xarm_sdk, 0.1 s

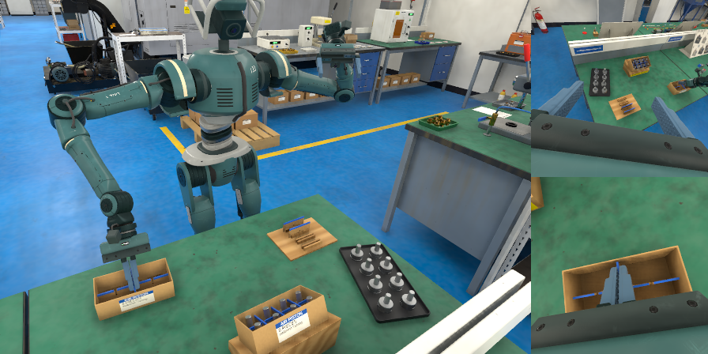R 441 -545 58, 57 -13 -81, -23 -97 0, 2. L 398 200 487, 68 -55 -48, -64 -76 -4, 110. Base. Camera 1081 -675 726, -66 56 -51, 63 78 4
right.set_servo_cartesian([440.6, -544.7, 58.1, -179.9, -35.6, -13.2])
right.set_gripper_position(15)
left.set_servo_cartesian([397.9, 200.1, 487.2, -175.3, -61.5, -44.2])
left.set_gripper_position(850)
base.move(0.0, 0.0, 0.0)

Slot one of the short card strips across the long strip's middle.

right.set_servo_cartesian([441.0, -544.7, 47.2, -179.9, -35.6, -13.3])
right.set_gripper_position(0)
left.set_servo_cartesian([398.0, 200.2, 487.2, -175.3, -61.5, -44.2])
